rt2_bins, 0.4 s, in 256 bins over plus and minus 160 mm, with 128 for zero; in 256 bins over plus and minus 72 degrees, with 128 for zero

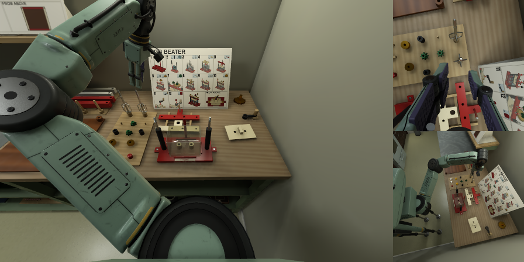R 749 237 214, 6 33 -94, 98 -19 0, 32. Base. Head 0 48. Camera 235 0 474, 67 0 -74, 0 -100 0

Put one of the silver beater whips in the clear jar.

0 136 150 120 130 128 126 187 128 128 128 128 128
